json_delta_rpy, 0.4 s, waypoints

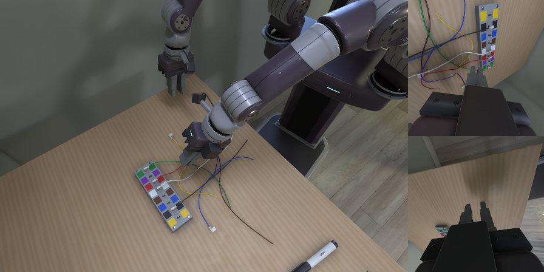R 480 -300 875, 19 2 -98, -96 19 -18, 22. L 638 -99 888, 44 -32 -84, 73 -42 54, 4. Camera 812 126 1423, -40 -37 -84, -67 74 -1

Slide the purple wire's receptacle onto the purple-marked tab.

{"right": {"position": {"x": -6.2, "y": -22.2, "z": -4.0}, "rotation": {"roll": -2.6, "pitch": 3.2, "yaw": -6.0}}, "left": {"position": {"x": 43.9, "y": -39.9, "z": -7.8}, "rotation": {"roll": 33.9, "pitch": -12.1, "yaw": -36.0}, "grip": 0.00}}
